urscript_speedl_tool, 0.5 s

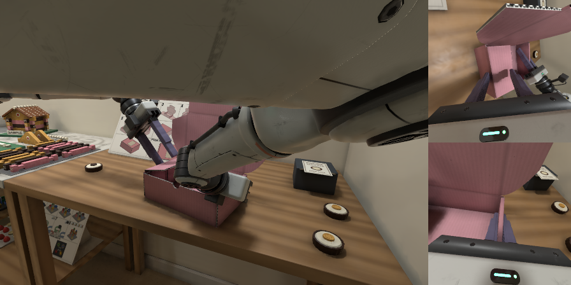R 81 274 520, 43 57 70, 85 1 -52, 9. L -134 201 591, 60 74 -30, 64 -67 -38, 59. Base. Camera 301, 1 24 97, 100 -4 0

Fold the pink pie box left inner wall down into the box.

speedl(in_tool([0.000, 0.000, 0.000, 0.00, 0.00, 0.00]), a=5) # right
rq_move(255) # right
speedl(in_tool([-0.001, -0.019, 0.006, 0.14, 0.00, 0.01]), a=5) # left
rq_move(139) # left
set_base([0.000, 0.000, 0.000])
